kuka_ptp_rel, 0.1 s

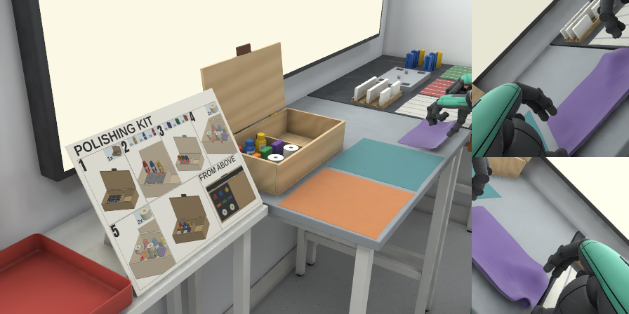R joints 34 59 -54 143 10 -69 60, 414 -106 877, 27 6 -96, 93 26 27, 46, tips 15 16 124, 24 78 126, 7 78 126, -10 40 66, -21 39 60. L joints 69 65 -90 142 11 -62 74, 413 96 872, 27 -8 -96, -90 33 -28, 46, tips 14 -17 124, 24 -77 125, 7 -77 125, -10 -40 66, -21 -39 59. Torso joints 234. Base. Camera 86 1621 1439, 52 -75 -42, -82 -57 0

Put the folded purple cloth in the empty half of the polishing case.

R: PTP_REL {A1 1.71, A2 0.74, A3 0.75, A4 -1.13, A5 4.93, A6 1.11, A7 -3.03}
R: GRIP(46.1)
L: PTP_REL {A1 1.47, A2 -0.40, A3 -0.03, A4 -1.58, A5 4.30, A6 3.05, A7 -4.55}
L: GRIP(45.8)
